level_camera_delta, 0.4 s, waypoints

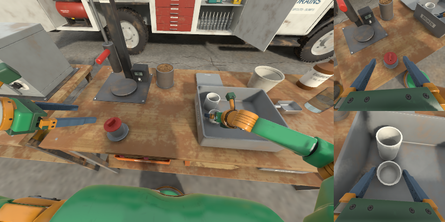R 243 455 325, 5 77 63, 100 -1 -7, 80. L -263 277 205, 33 76 56, 86 1 -51, 80. Camera 492, 0 79 61, 100 0 0

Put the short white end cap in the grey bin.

R499427490 L500500500
